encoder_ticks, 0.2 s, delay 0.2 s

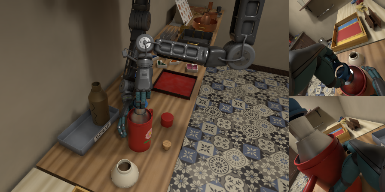R joints 4 -4 -29 39 136 -28 -78, 386 88 107, -2 88 -48, 100 3 1, 96, tips 15 -27 114, 21 121 115, 4 121 116, -13 122 112. L joints 3 15 -49 107 -26 -101 91, 384 106 276, 0 2 -100, -69 -72 -1, 44, tips 15 -15 124, 24 -75 125, 6 -74 125, -10 -43 56. Torso joints 723. Base. Camera 815 550 802, -55 -55 -63, -72 70 3
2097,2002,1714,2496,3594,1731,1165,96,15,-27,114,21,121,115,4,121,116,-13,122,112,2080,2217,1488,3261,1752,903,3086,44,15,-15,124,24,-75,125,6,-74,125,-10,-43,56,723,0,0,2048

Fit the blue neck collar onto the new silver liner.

2097,2002,1714,2496,3594,1731,1165,96,15,-27,114,21,120,115,4,121,116,-13,122,112,2077,2216,1488,3244,1751,920,3095,29,15,-32,122,23,-67,124,6,-67,123,-10,-43,55,723,0,0,2048
